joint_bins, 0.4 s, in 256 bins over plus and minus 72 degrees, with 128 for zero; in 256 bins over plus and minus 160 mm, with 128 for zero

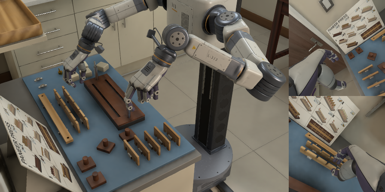R joints 69 24 -65 98 39 -91 61, 611 -59 954, -1 0 -100, 100 0 -1, 20, tips 15 30 124, 24 64 125, 6 65 125, -10 40 66, -22 39 60. L joints 75 69 -47 107 73 -89 31, 543 374 1109, 0 0 -100, -100 0 0, 71, tips 15 -3 124, 24 -88 125, 6 -91 125, -10 -40 66, -21 -39 60. Torso joints 665. Base. Camera 951 1096 1758, -39 -69 -60, -86 52 -3

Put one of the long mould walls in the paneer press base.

126 120 125 100 124 147 118 51 128 128 128 128 128 128 128 128 128 128 128 128 128 128 128 113 129 124 113 123 151 115 95 128 117 128 128 141 128 128 140 128 128 128 128 128 128 128 128 128 128 128
